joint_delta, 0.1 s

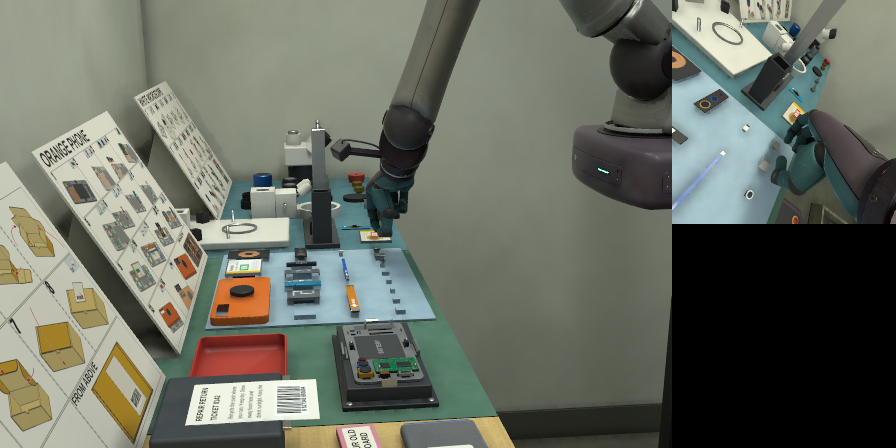R joints -14 49 -24 117 116 -21 -38, 447 -155 39, 1 0 -100, 14 -99 1, 11, tips 18 28 106, 18 65 108, 6 44 74, -10 40 66, -22 39 59. Torso joints 720. Base. Camera 589 1148 406, -5 -97 -25, -100 6 -2

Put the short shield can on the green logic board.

R555519533465555462477501t500500500i500500500m500500500r500500500l500500500
